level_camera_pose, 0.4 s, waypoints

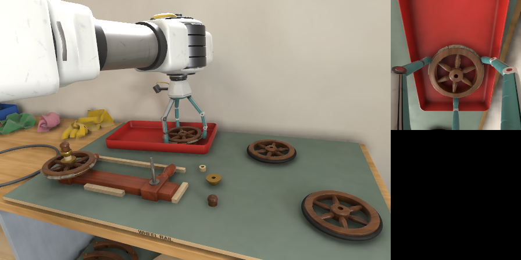R -67 378 880, 0 100 0, 69 0 72, 143, tips 0 -77 200, 67 39 200, -68 39 200. Base. Camera 415, -2 38 92, 100 6 0
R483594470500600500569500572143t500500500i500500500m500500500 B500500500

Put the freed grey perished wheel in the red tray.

R483595470500600500570500571128t500510501i488492501m512493501
